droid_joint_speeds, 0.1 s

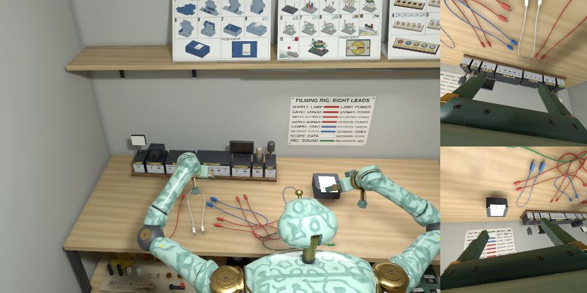R joints 104 57 -56 121 108 -105 75, 563 -220 269, 66 22 -71, -33 94 -1, 110. L joints 111 59 -66 94 109 -101 58, 646 352 270, 62 -8 -78, 12 99 -1, 110. Torso joints 188. Base. Camera -577 216 1262, 82 3 -57, 0 -100 -4

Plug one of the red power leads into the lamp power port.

[-0.02, -0.02, -0.01, -0.03, -0.02, 0.01, -0.02, 0.00, -0.02, -0.02, 0.00, -0.04, -0.02, 0.02, -0.03, 0.00, 0.000, 0.103, 0.082, -0.02]
